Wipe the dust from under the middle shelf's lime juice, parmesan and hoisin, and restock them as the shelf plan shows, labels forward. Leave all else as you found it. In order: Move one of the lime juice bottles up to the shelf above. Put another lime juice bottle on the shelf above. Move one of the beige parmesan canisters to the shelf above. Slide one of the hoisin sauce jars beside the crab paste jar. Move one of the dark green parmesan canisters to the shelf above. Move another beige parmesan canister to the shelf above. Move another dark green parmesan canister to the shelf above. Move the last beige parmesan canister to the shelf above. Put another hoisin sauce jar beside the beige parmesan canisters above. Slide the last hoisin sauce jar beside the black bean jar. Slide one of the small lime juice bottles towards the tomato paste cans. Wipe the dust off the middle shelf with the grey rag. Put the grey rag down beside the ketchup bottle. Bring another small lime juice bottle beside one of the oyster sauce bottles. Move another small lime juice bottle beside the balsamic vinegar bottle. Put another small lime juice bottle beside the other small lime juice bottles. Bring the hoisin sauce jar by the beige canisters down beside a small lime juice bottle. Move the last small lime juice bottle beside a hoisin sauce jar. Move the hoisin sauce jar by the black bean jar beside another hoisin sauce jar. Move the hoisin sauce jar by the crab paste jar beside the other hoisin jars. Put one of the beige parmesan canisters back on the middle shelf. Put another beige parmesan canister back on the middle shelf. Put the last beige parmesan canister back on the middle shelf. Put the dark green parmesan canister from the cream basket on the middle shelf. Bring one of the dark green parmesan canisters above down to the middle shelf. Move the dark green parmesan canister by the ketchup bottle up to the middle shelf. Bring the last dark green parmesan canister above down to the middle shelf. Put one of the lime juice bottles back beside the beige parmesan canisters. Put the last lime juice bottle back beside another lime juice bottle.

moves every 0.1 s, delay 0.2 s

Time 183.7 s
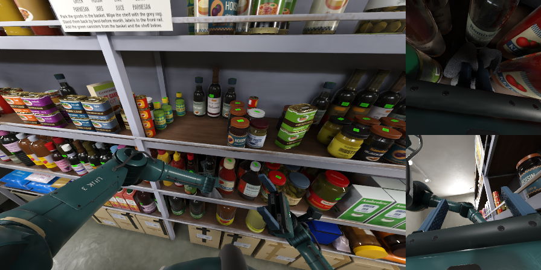C535 R542588306437426523534500594100e589614221 L507664370505577564600499493009e449575315 E510535

L500511501
L500504500500499500540
L500500500500499500540
L500500500500500500535
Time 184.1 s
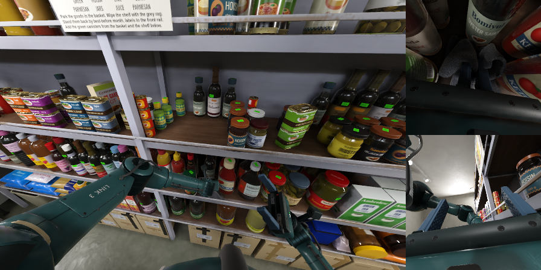C535 R542588306437426523534500594100e589614221 L507670371505577564600500493015e452579312 E510535

hold
hold
hold
L500498500
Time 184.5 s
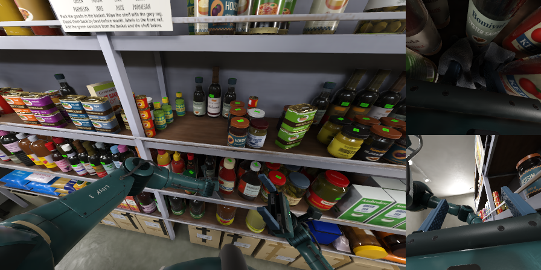C535 R542588306437426523534500594100e589614221 L507670371505577564600500493050e452579312 E510535

L500491496
L499484492
L498478489e488483509
L497475488
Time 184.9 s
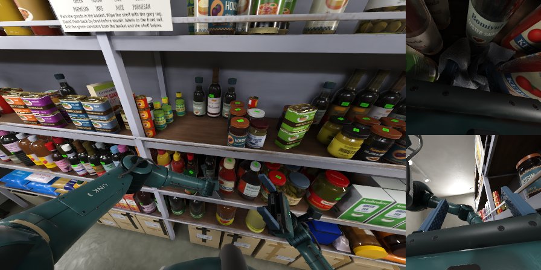C535 R542588306437426523534500594100e589614221 L507666369505577564600500493050e449577314 E510535

L497476488
L498480490
L499488495
hold
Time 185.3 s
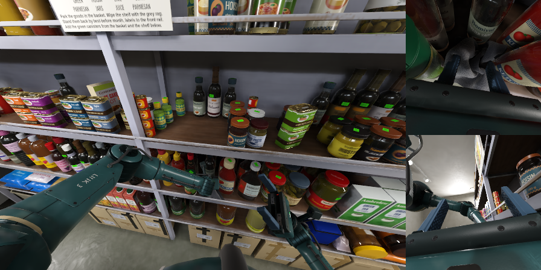C535 R542588306437426523534500594100e589614221 L506656364505577564600499493050e444569317 E510535

hold
L500501499
hold
hold
L502492495501501500500
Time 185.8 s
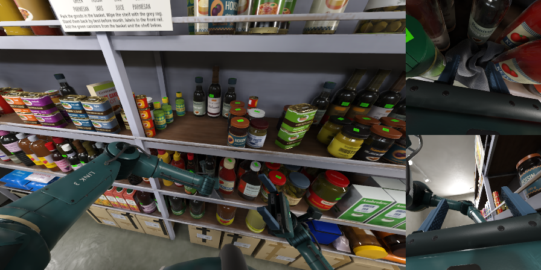C535 R542588306437426523534500594100e589614221 L505655364505577564600499493050e443569317 E510535

L504482490502503500500
L506472485504506500500
L507465480505508500500
L508462478505508499500
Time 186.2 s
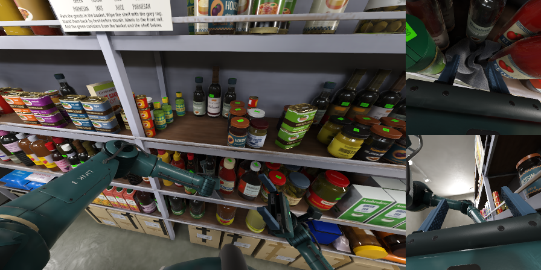C535 R542588306437426523534500594100e589614221 L507649361507575566599500489050e440565318 E510535

L509463479505508499500e493479504
L509463480504508499500e495477504
L509463480504508499500
L511462479505509499500
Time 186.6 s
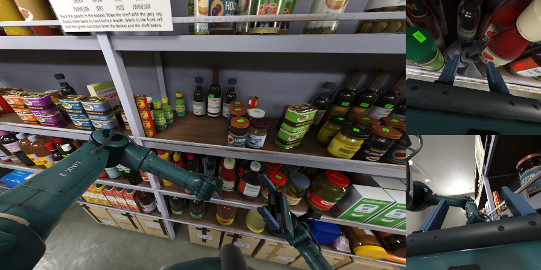C535 R542588306437426523534500594100e589614221 L511633351517570570597500477050e437555320 E510535

L512460478505509499500
L512459477505509498500
L513458476505509498500
L514457476505509498500
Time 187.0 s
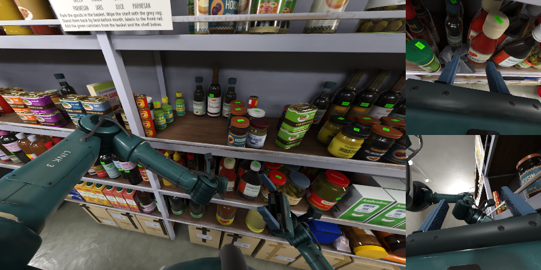C535 R542587306437426523534500594100e590614221 L515615341528564571593500464050e435546321 E510535

L514457476505510498500
L514458475505510498500
L514458475504509497500
L514460478504509497500
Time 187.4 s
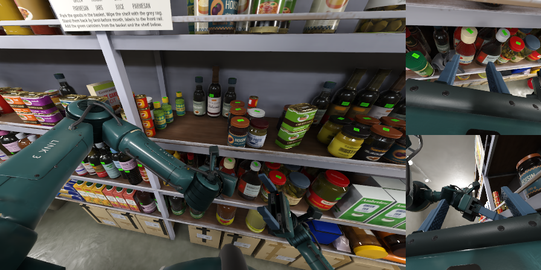C535 R542587306437426523534500594100e590614221 L521595330540557571587500451050e436536321 E510535

L513464480504509497500
L512468481504508498500
L511471483503506498500
L509477486502505498500e504484497
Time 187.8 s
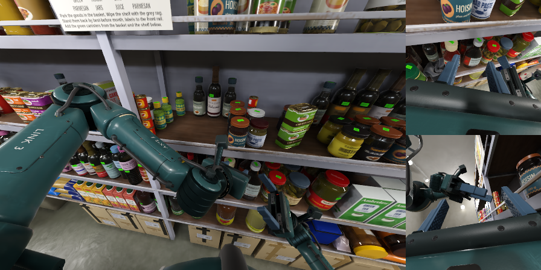C535 R542587306437426523534500594100e590614221 L527578320552551568579500439050e438527319 E510535

L507483490502504498500
L504491494501503499500
L501497498
hold
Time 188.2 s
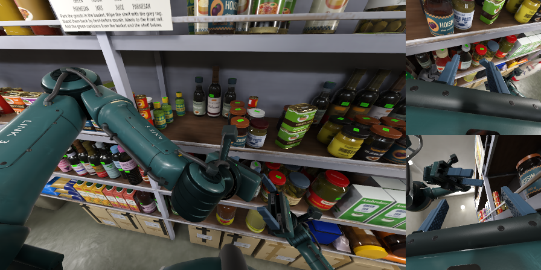C535 R542588306437426523534500594100e590614221 L531569315558547566575500434050e439523318 E510535

L500500501
hold
B500499500
B500498500
B500496500
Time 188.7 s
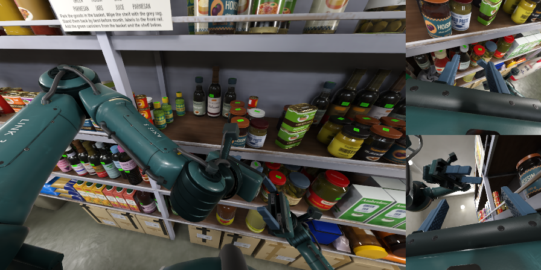C535 R542588306437426523534500594100e590614221 L531569315559547566574500433050e439522318 E510535

B500495500
B500494500
B500493500
B500491500
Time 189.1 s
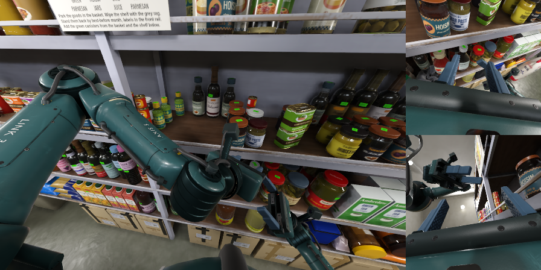C535 R542588306437426523534500594100e590614221 L531569315559547566574500433050e439523318 E510535

B500489500
B500488500
B500487500
B500486500
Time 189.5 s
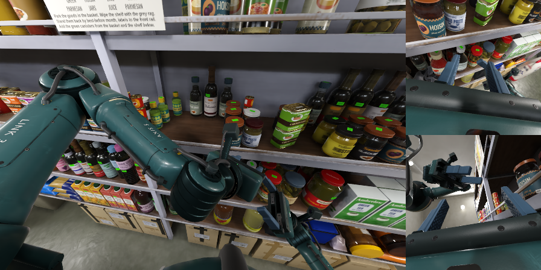C535 R542588306437426523534500594100e590614221 L531569315559547566574500433050e439523318 E510535

B500485500
B499483500
B499482500
B500481500
